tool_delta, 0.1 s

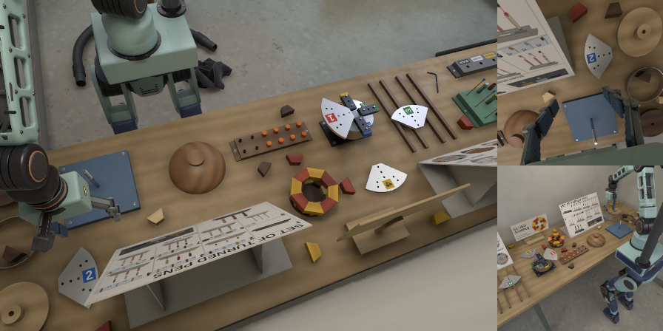R -297 692 196, 0 100 1, -94 0 -34, 100. Base. Camera 1662, 7 89 45, 100 -8 0

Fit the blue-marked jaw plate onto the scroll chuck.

R534541505499500500500 B500500500
